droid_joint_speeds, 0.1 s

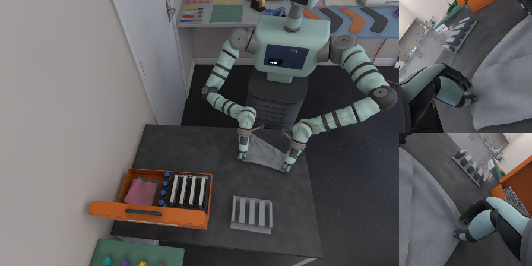R joints 43 29 -43 103 46 -100 85, 520 -91 14, 3 0 -100, 100 4 3, 22, tips 12 21 105, 18 55 106, 3 55 105. L joints 89 48 -105 104 52 -60 114, 528 114 14, 2 -1 -100, -99 13 -2, 17, tips 12 -25 105, 17 -54 106, 4 -55 105. Torso joints 244. Base. Camera 1118 -35 1010, -54 -25 -80, -32 94 -8

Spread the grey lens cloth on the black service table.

[0.00, 0.00, 0.01, 0.01, 0.01, -0.02, 0.00, 0.84, -0.001, 0.013, 0.000, 0.000, -0.031, -0.001, 0.000, -0.015, -0.001, 0.00, 0.00, 0.00, 0.00, 0.00, 0.00, 0.00, 0.89, 0.005, -0.021, -0.001, 0.000, 0.026, 0.001, 0.000, 0.015, 0.001, 0.000, 0.000, 0.000, 0.00]
